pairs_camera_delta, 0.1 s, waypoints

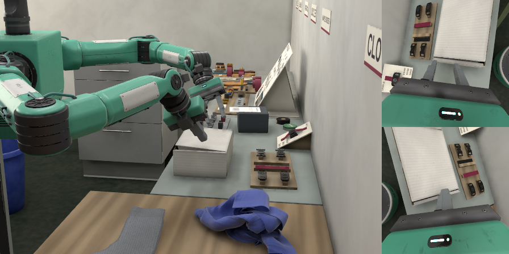R 32 25 1358, 48 64 59, 87 -33 -36, 0. L 79 -32 1590, 27 91 -32, -90 35 25, 44. Base. Camera 513, 0 -96 -27

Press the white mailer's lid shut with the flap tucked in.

R: position x=-8 y=-7 z=+15 rotation rx=+1.1 ry=+6.9 rz=+6.7 | L: position x=-8 y=-22 z=+14 rotation rx=+0.5 ry=-0.1 rz=-0.5 | base forward=+0 left=-1 turn_left=+0.0
